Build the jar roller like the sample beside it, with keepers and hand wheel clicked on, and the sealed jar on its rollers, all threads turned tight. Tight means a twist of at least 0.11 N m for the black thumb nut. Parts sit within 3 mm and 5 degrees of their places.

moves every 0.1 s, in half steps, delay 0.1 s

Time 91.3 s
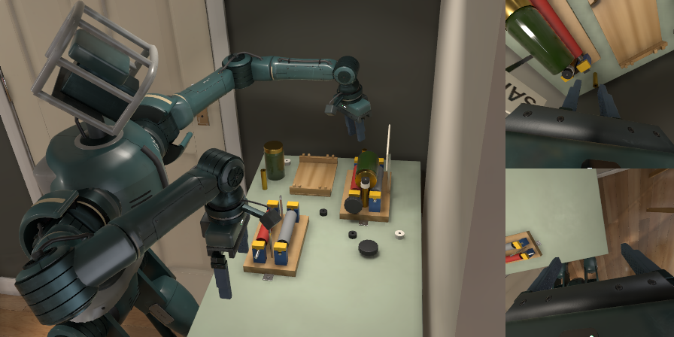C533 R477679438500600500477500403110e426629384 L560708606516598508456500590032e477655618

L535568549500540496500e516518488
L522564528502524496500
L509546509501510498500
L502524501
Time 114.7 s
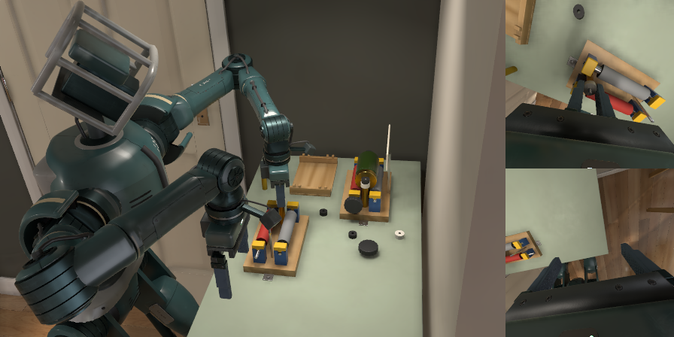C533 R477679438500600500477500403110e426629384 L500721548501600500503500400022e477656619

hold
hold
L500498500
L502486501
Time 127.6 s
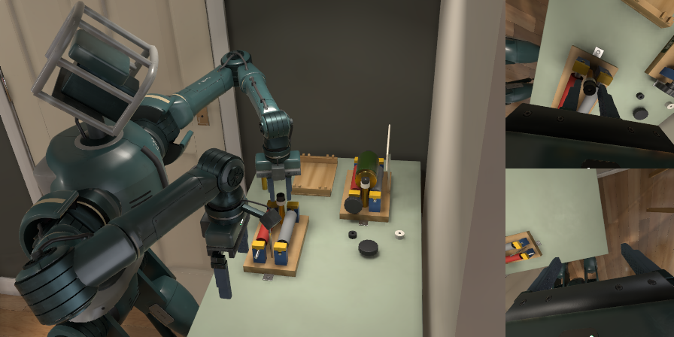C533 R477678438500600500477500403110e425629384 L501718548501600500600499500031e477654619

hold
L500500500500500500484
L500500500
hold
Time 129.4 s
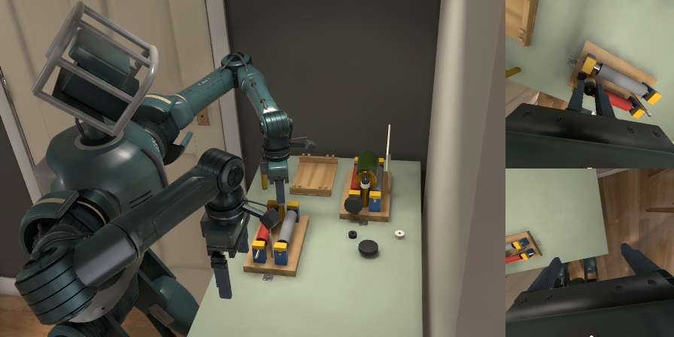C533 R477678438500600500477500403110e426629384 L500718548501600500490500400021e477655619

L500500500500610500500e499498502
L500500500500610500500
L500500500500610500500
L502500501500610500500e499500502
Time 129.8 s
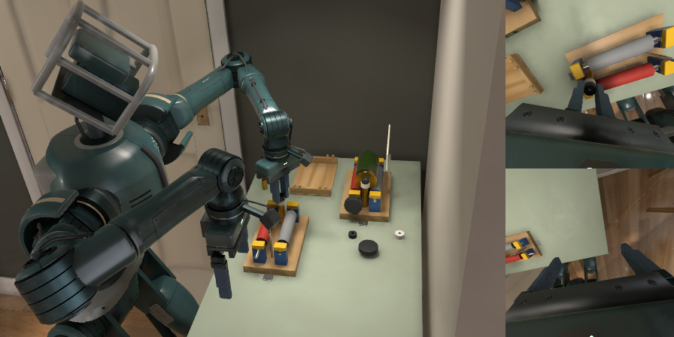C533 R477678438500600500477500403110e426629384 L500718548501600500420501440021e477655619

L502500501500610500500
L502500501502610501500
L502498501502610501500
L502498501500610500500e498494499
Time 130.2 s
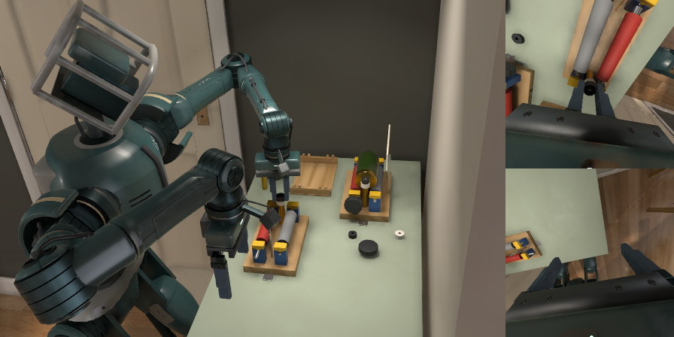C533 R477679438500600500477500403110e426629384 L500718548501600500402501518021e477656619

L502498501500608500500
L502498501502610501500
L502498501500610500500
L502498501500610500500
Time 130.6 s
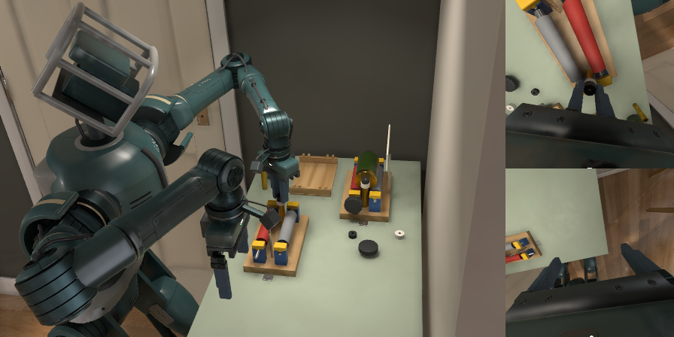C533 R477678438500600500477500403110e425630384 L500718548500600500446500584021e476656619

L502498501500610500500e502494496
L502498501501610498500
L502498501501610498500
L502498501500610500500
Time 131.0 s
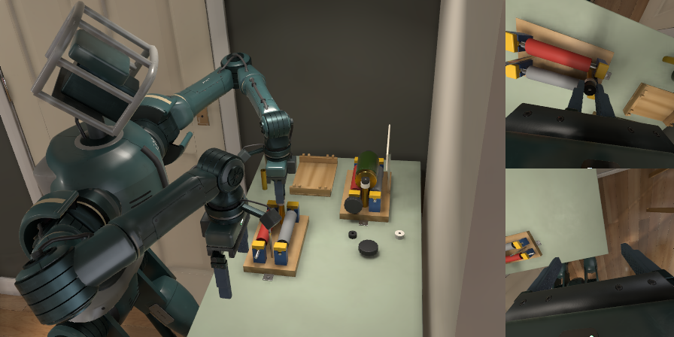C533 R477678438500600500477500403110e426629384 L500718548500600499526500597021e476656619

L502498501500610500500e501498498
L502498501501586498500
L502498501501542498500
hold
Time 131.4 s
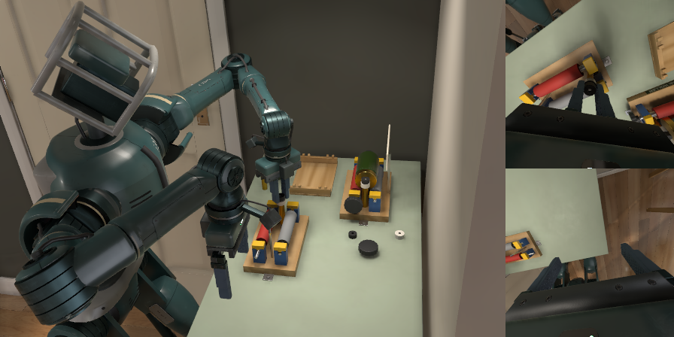C533 R477679438500600500477500403110e425629384 L500718548500600500587500550021e477656619

hold
L502498501500498500510
hold
hold
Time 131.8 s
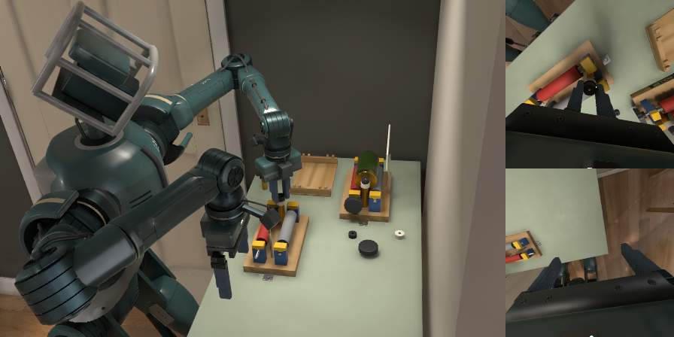C533 R477679438500600500477500403110e426629384 L501718548500600500587500549030e477656619

hold
L498500499501492498500
L498500499501454498500
L500500500500414500500
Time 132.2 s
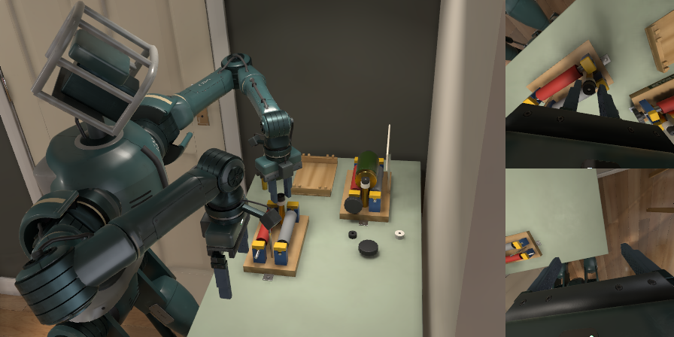C533 R477679438500600500477500403110e426629384 L501718548501600500586499551031e477656619

L500500500500394500500e500496500
L500500500500390500500
L500500500500390500500
L500502500500390500500
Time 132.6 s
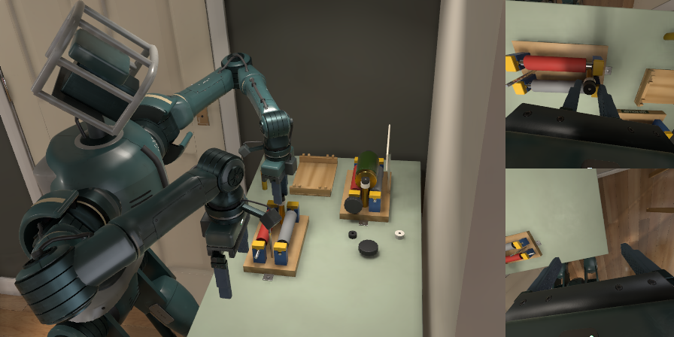C533 R477678438500600500477500403110e426629384 L500717548501600500531500595031e477656619

L500500500500390500500e501496498
L500500500500390500500
L500500500500390500500
L500500500500390500500e499494497
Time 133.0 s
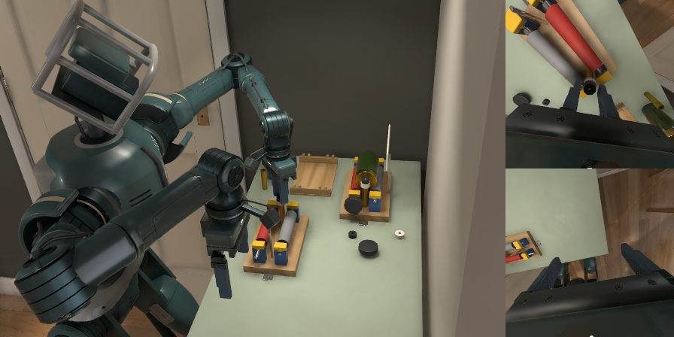C533 R477678438500600500477500403110e426629384 L501718548500600500451501587031e477656619

L500498500501390498500
L500498500502390501500
L500500500500390500500
L500502500500390500500
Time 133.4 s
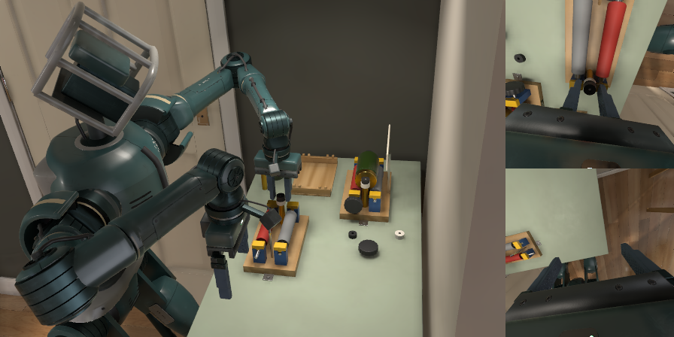C533 R477678438500600500477500403110e425629384 L500717548501600500403501523031e476655619

L500500500500390500500e500494500
L500500500500390500500
L500500500500390500500
L500500500500390500500
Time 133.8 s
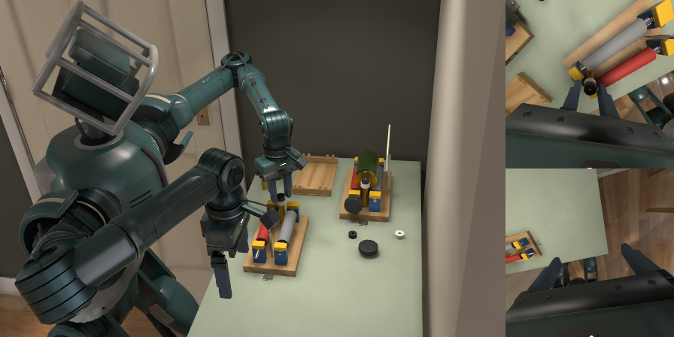C533 R477679438500600500477500403110e426629384 L500718548501600500423501436031e477655619

L500500500500390500500e499498502
L500500500500390500500
L500500500500390500500
L500500500500390500500e499496502
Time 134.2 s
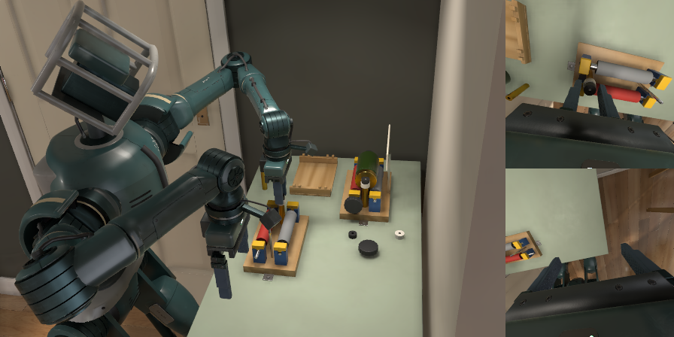C533 R477679438500600500477500403110e426629384 L501718548501600500485500401031e477655619

L500500500500390500500
L500500500500390500500
L500500500500390500500e498494499
L500500500500390500500
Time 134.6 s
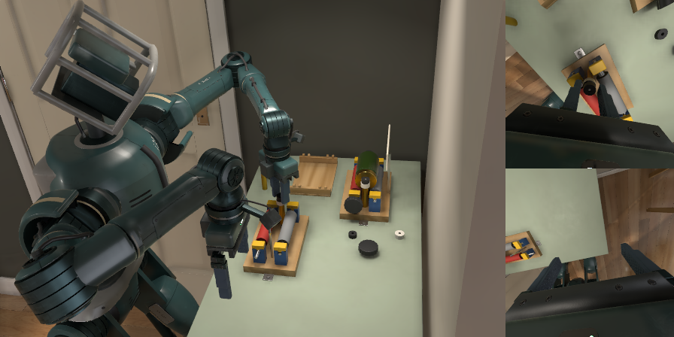C533 R477679438500600500477500403110e426629384 L501718548501600500563500422031e477655619

L500500500500390500500
L500500500500396500500
L500500500500434500500
hold
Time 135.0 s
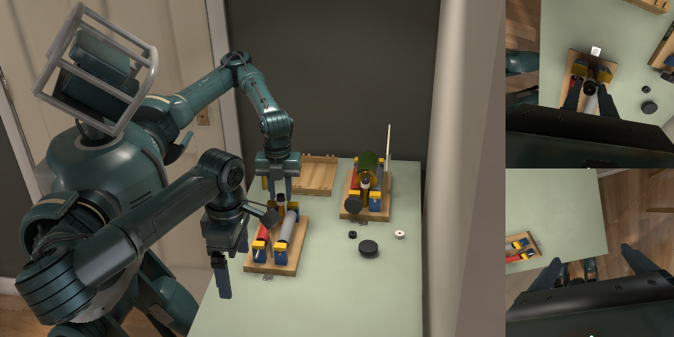C533 R477678438500600500477500403110e425630384 L501718548500600500600500498031e476654619

hold
L500500500500500500485
hold
hold
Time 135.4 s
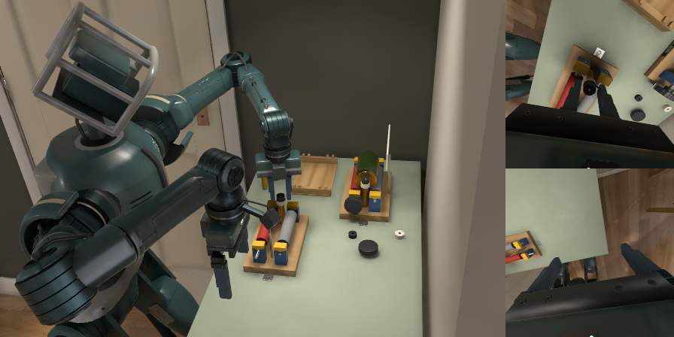C533 R477679438500600500477500403110e425630384 L500718548500600500600500502026e476654619

hold
L500500500500508500492
L500500500500546500500e501494498
L500500500500588500500
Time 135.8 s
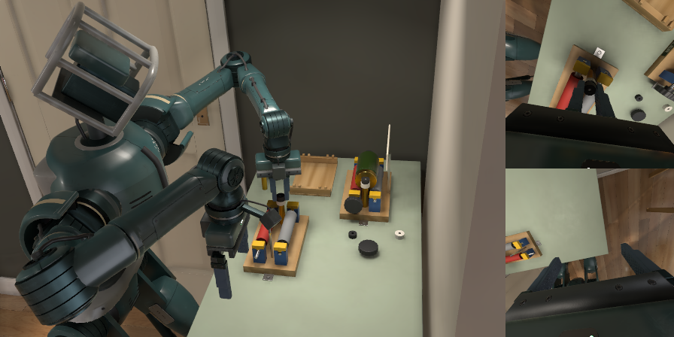C533 R477679438500600500477500403110e425630384 L500718548500600500600500500020e476654619

L500500500500606500500
L500500500500610500500
L500500500500610500500e500498500
L500500500500610500500
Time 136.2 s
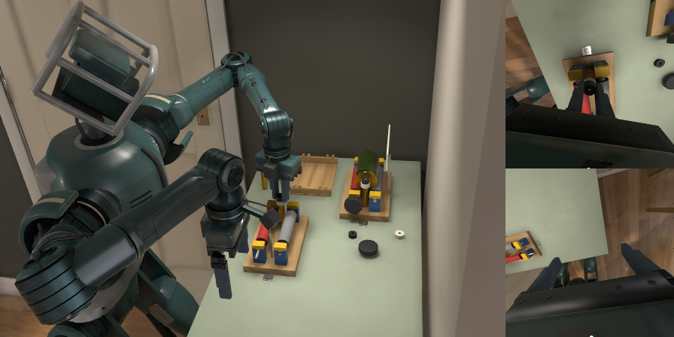C533 R477679438500600500477500403110e426629384 L500718548500600500575500434020e477655619

L500500500500610500500
L500500500500610500500
L500500500500610500500e499498502
L500500500500610500500
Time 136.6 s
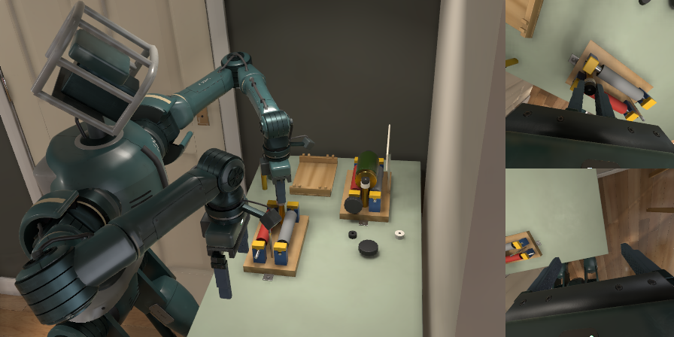C533 R477679438500600500477500403110e426629384 L500718548501600500502500400020e477655619

L500500500500610500500
L500500500499610502500
L500500500500610500500e499498502
L502500501500610500500
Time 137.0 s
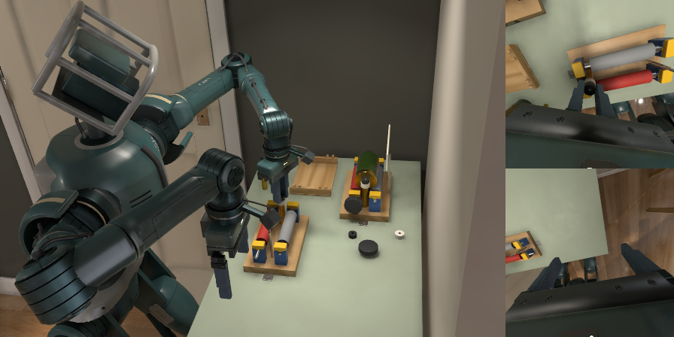C533 R477679438500600500477500403110e426629384 L500718548501600500428500431020e477655619

L502500501500610500500
L502500501500610500500
L502500501500610500500e499498502
L502500501500610500500
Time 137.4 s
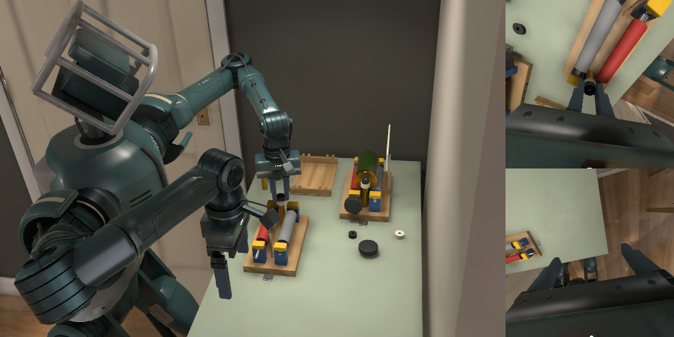C533 R477679438500600500477500403110e426629384 L500718548501600500400501506020e477656619

L502500501500610500500
L502500501502610501500e502496496
L502498501502610501500
L502498501500610500500
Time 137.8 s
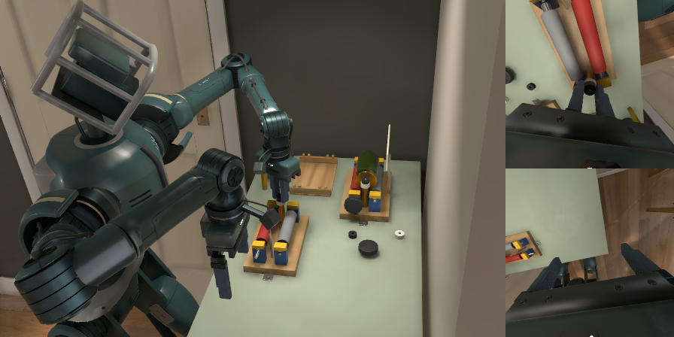C533 R477679438500600500477500403110e425629384 L500718548501600500437501578020e477655619

L502498501500610500500
L502498501500610500500e502494496
L502498501500610500500
L502498501500610500500
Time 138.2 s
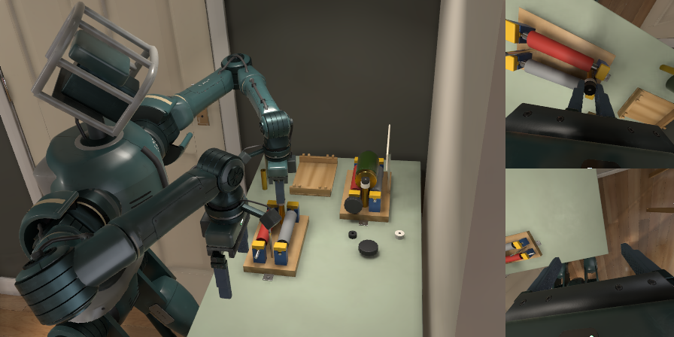C533 R477678438500600500477500403110e425629384 L500718548500600500515500599020e477656619

L502498501500610500500
L502498501500602500500
L502498501500564500500
hold
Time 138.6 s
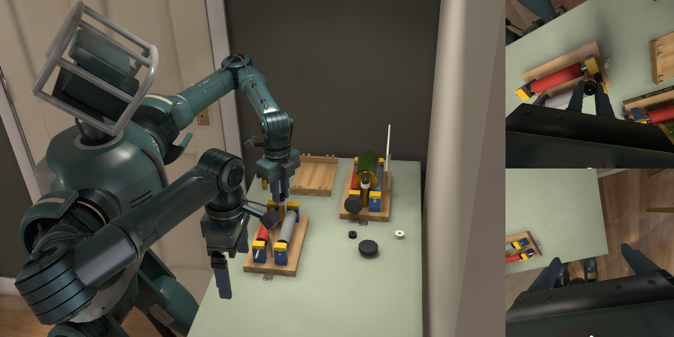C533 R477679438500600500477500403110e426629384 L500718548500600500581500558020e477657619

hold
hold
L502498501501500498511
hold
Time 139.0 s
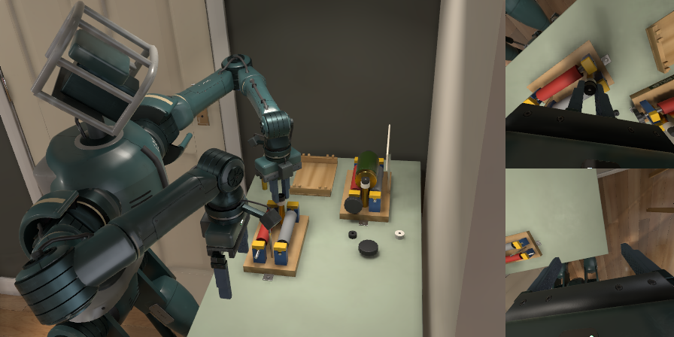C533 R477679438500600500477500403110e425629384 L500718548500600500587500550021e477657619

hold
hold
L498500499500474500500e499494502
L498500499500430500500
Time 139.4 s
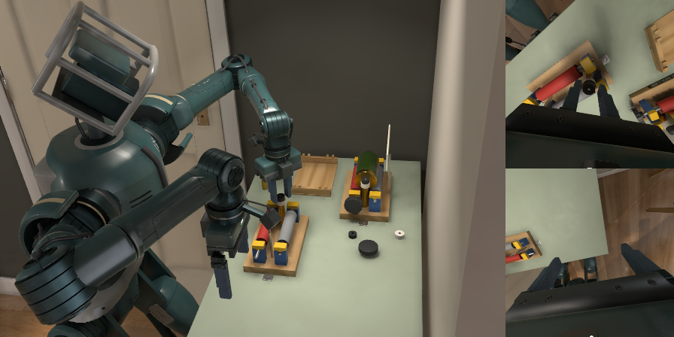C533 R477679438500600500477500403110e426629384 L501718548501600500586499552031e477656619

L501500498500402500500
L500502500500392500500e500496500
L500500500500390500500
L500500500500390500500
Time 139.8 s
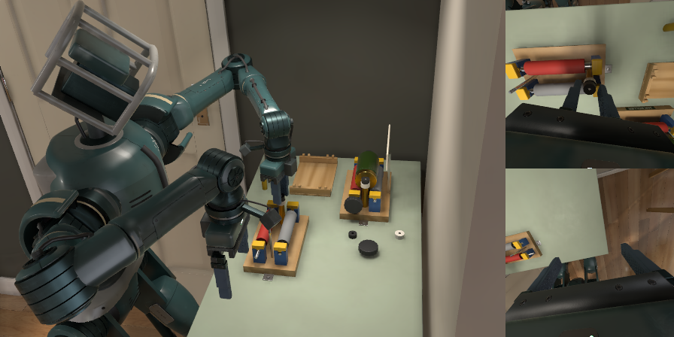C533 R477678438500600500477500403110e426629384 L501718548501600500530500595031e477656619

L500500500500390500500
L500500500500390500500e499498502
L500500500500390500500
L500500500501390498500
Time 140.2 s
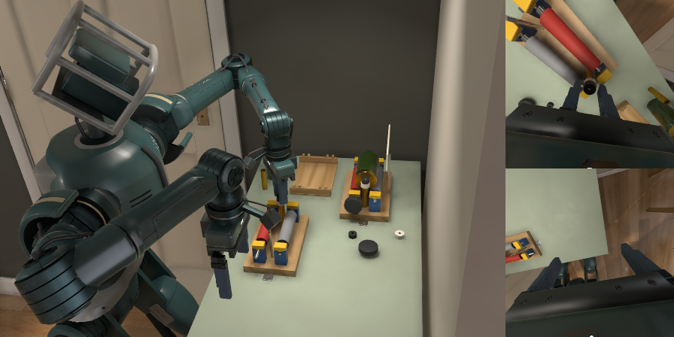C533 R477678438500600500477500403110e426629384 L501718548500600500459500591031e477656619

L500500500500390500500e499492497
L500500500500390500500
L500500500500390500500
L500500500500390500500
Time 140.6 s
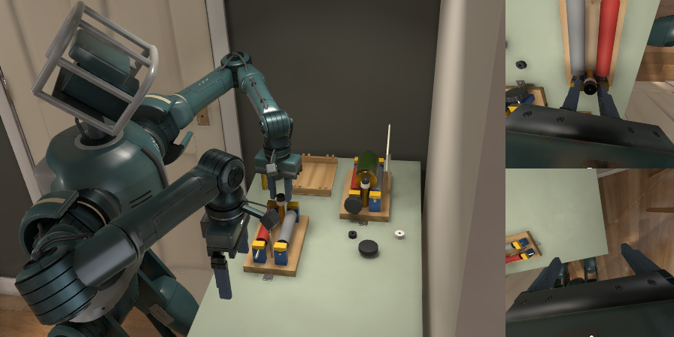C533 R477679438500600500477500403110e425629384 L501718548501600500405501532031e476655619

L500500500500390500500
L500500500500390500500e501496498
L500500500500390500500
L500500500500392500500
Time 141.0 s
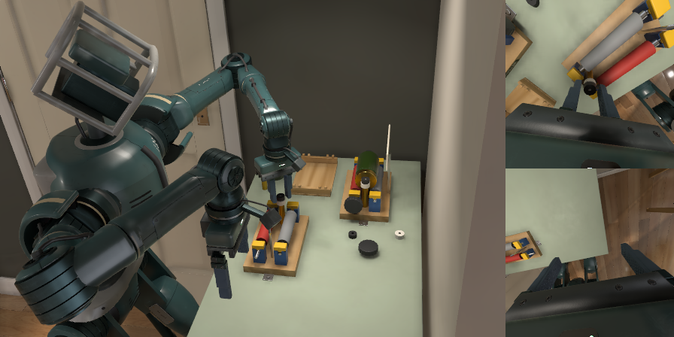C533 R477678438500600500477500403110e426629384 L501718548501600500412501452031e477655619

L500500500500392500500
L500500500500390500500e499496502
L500500500500390500500
L500500500500390500500
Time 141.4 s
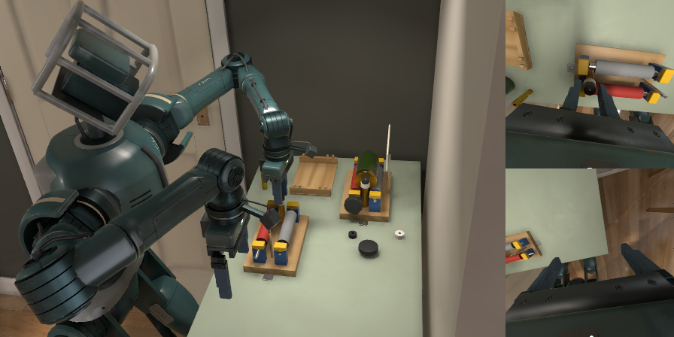C533 R477678438500600500477500403110e426629384 L501718548501600500486500401031e477655619

L500500500500390500500e499498502
L500500500500390500500
L500500500500390500500e499496502
L500500500500390500500
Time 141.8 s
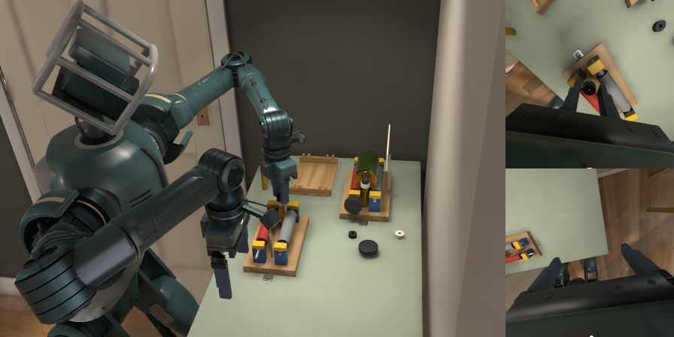C533 R477679438500600500477500403110e426629384 L501718548501600500554500416031e477655619

L500500500500390500500
L500500500500390500500e498494499
L500500500500414500500
L500498500500458500500
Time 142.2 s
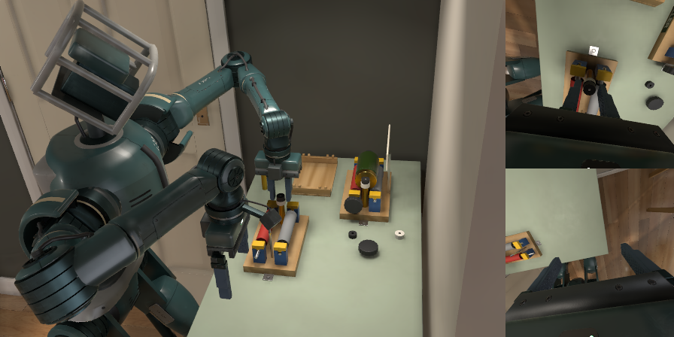C533 R477679438500600500477500403110e425629384 L501718548500600500599500483031e477654619

hold
hold
L501500498500502500484
hold
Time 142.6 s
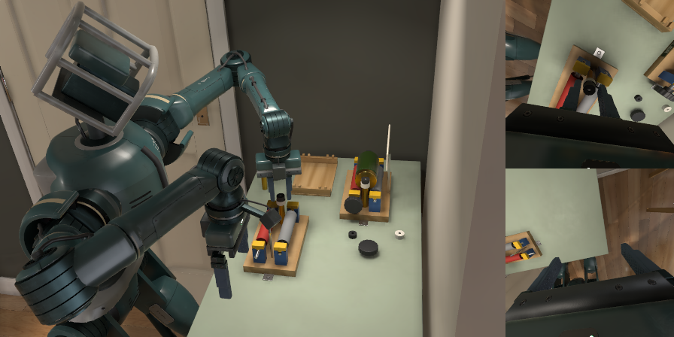C533 R477678438500600500477500403110e425629384 L501718548500600500600500502031e477654619

L500500500
hold
hold
L502500501500500500493
L502500501500524500500
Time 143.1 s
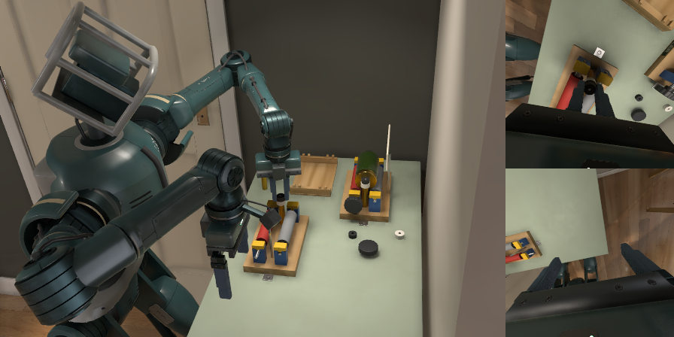C533 R477679438500600500477500403110e425629384 L500718548500600500600500501020e477654619

L502500501501568498504
L502500501500600500500
L502500501500610500500e500500500
L502500501498610499500
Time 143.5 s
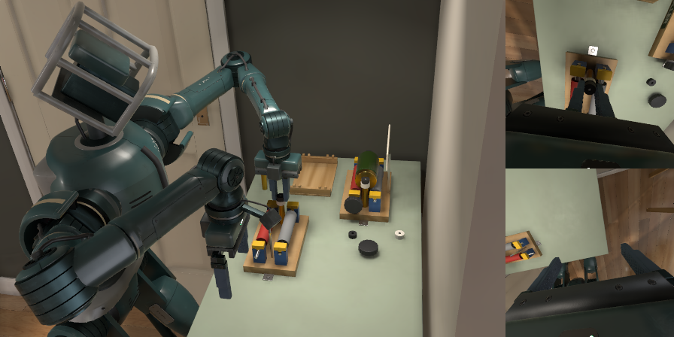C533 R477678438500600500477500403110e425629384 L500718548500600500587500450020e477654619

L502500501500610500500
L502500501500610500500e500498500
L502500501500610500500
L500500500500612500500
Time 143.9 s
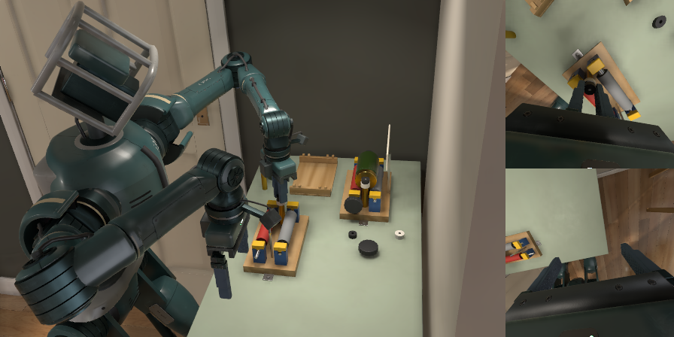C533 R477678438500600500477500403110e426629384 L501718548500600500522500403020e477654619

L500500500500610500500
L500500500500610500500e500498500
L500500500500610500500
L500500500500610500500
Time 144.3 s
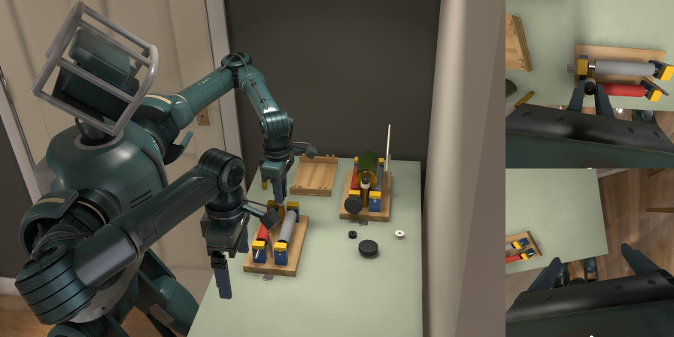C533 R477678438500600500477500403110e426629384 L500718548501600500452500412020e477655619

L500500500500610500500
L502500501500610500500e499498502
L502500501500610500500
L502500501500610500500
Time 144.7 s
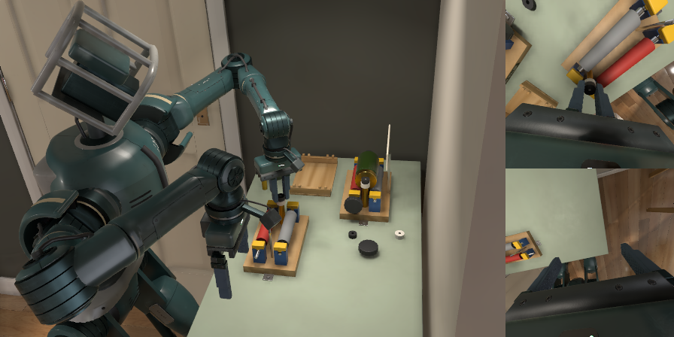C533 R477678438500600500477500403110e426629384 L500718548501600500403501476020e477655619

L502500501500610500500e499500502
L502500501500610500500
L502500501500610500500
L502500501500610500500e499500502
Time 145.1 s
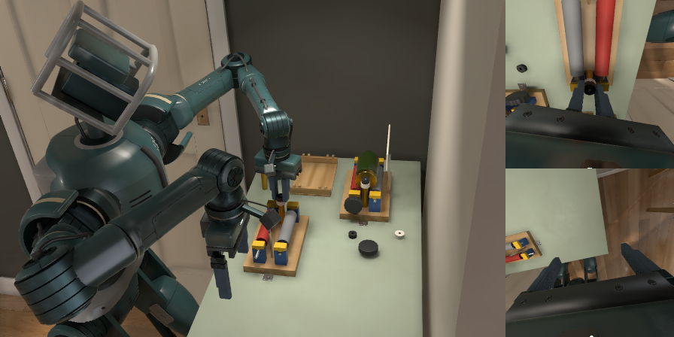C533 R477679438500600500477500403110e426629384 L500718548501600500423500563020e477656619

L502500501500610500500
L502500501500610500500
L502500501500610500500e499500502
L502498501500610500500
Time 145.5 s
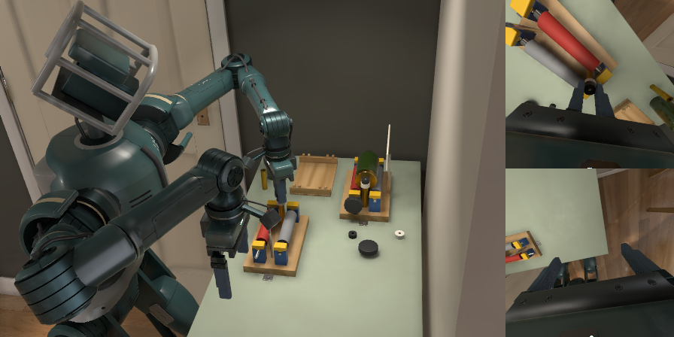C533 R477678438500600500477500403110e425629384 L500718548501600500494500600020e476656619

L502498501500610500500
L502498501500610500500e501498498
L502498501500610500500
L502498501500586500500
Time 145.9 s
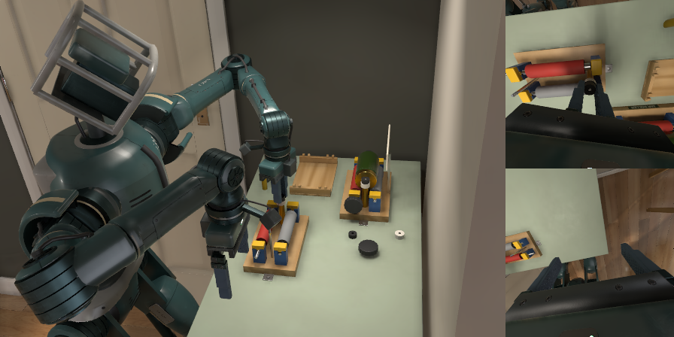C533 R477678438500600500477500403110e426629384 L500718548500600499569500572020e476656619

L502498501501542498500
hold
hold
L502498501502498501511
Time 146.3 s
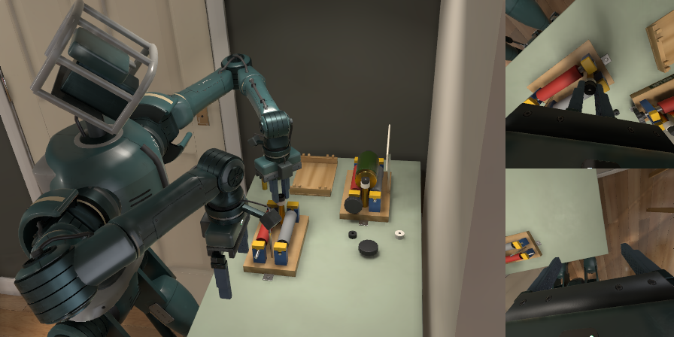C533 R477679438500600500477500403110e426629384 L500718548501600499587500549020e476657619

hold
hold
hold
hold
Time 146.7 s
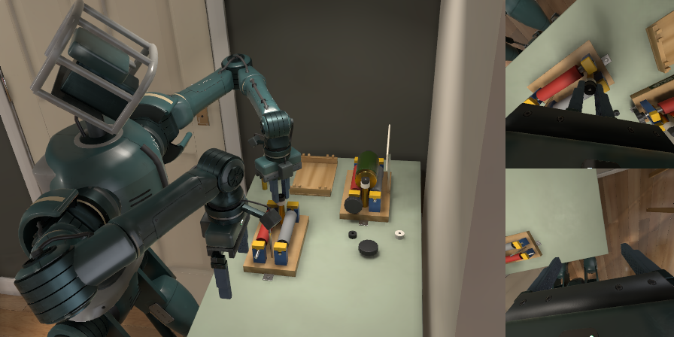C533 R477679438500600500477500403110e426629384 L500718548500600500587500549020e477656619

hold
L498500499500492500500
L498502499500454500500
L500502500500414500500e499492497
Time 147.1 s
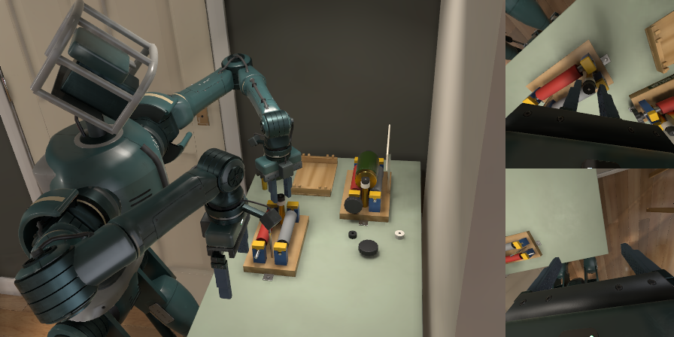C533 R477679438500600500477500403110e426629384 L501717548500600500583500555031e477657619

L500500500501394498500
L500498500501390498500
L500500500500390500500
L500500500500390500500
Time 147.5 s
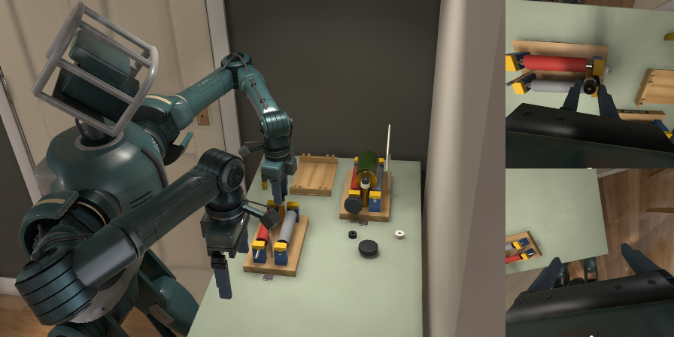C533 R477678438500600500477500403110e425629384 L501718548501600500520500598031e476656619

L500500500500390500500e501494498
L500500500500390500500
L500500500500390500500
L500500500500390500500
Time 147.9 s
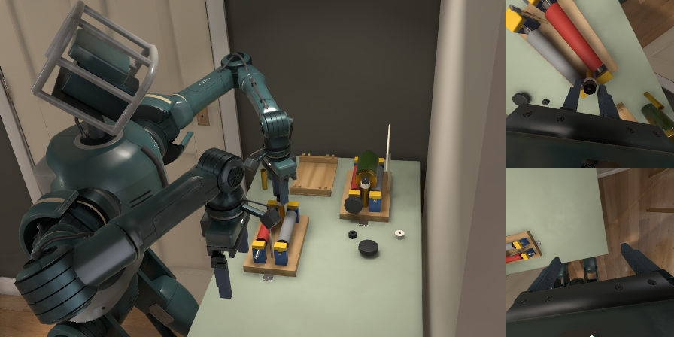C533 R477678438500600500477500403110e426629384 L501718548501600500442500581031e477656619

L500500500500390500500e499498502
L500500500500390500500
L500500500500390500500
L500500500500390500500e500496500
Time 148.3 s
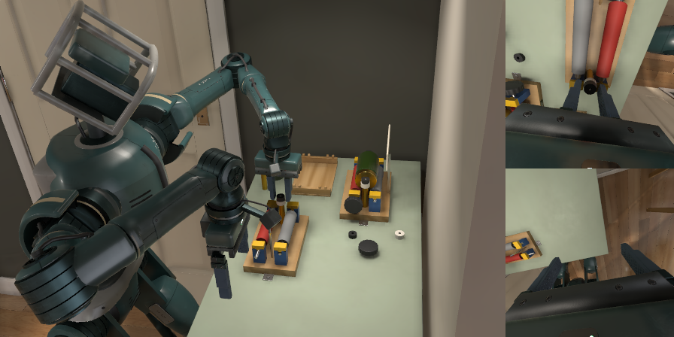C533 R477678438500600500477500403110e426629384 L501718548501600500401501512031e477656619

L500500500500390500500
L500500500500390500500
L500500500500390500500e499494497
L500500500500390500500
